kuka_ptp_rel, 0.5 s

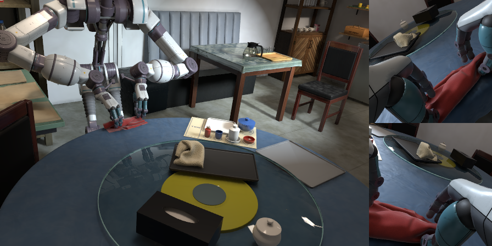R joints 89 54 -108 126 5 -59 103, 575 -105 35, 13 20 -97, 99 6 15, 37, tips 21 30 153, 30 87 154, 6 87 154. L joints 49 42 -63 131 5 -80 72, 526 41 44, 8 -12 -99, -100 4 -8, 25, tips 21 -35 153, 30 -81 154, 6 -81 154. Torso joints 483. Base. Camera 2048 -608 794, -76 48 -43, 49 86 9

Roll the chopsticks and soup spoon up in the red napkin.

R: PTP_REL {A1 1.06, A2 0.10, A3 -0.53, A4 0.55, A5 0.61, A6 -0.26, A7 0.11}
R: GRIP(36.7)
L: PTP_REL {A1 0.81, A2 0.17, A3 -0.13, A4 0.66, A5 0.72, A6 -0.76, A7 0.18}
L: GRIP(25.6)
